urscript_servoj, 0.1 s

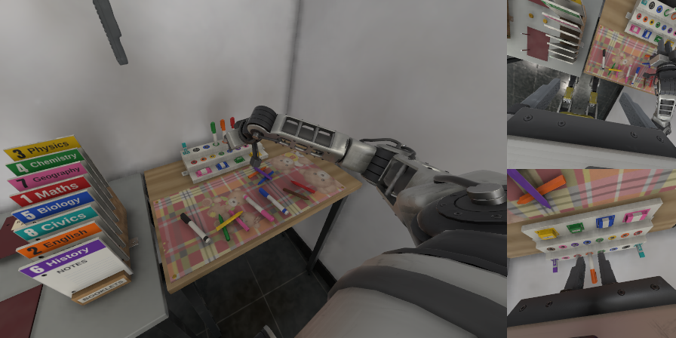R joints 45 54 -44 102 -143 65 41, 584 -315 115, 73 -4 -68, 4 100 -1, 25. L joints 131 1 -96 55 -52 109 -122, 433 -11 420, 0 0 -100, 0 -100 0, 110. Torso joints 338. Base. Head -36 40. Camera 109 -50 459, 62 -45 -64, -58 -81 0
servoj([0.7872, 0.9497, -0.7703, 1.7858, -2.4936, 1.1293, 0.7235]) # right
rq_move(198) # right
servoj([2.2870, 0.0192, -1.6789, 0.9572, -0.9159, 1.8983, -2.1318]) # left
rq_move(0) # left
set_torso([0.338])
set_base([0.000, 0.000, 0.0000])
set_head([-0.6214, 0.6981])

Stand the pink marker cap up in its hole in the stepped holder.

servoj([0.7138, 1.0647, -0.7657, 1.9844, -2.4205, 1.1980, 0.7765]) # right
servoj([2.2874, 0.0198, -1.6790, 0.9588, -0.9163, 1.8975, -2.1311]) # left
set_head([-0.6221, 0.6963])
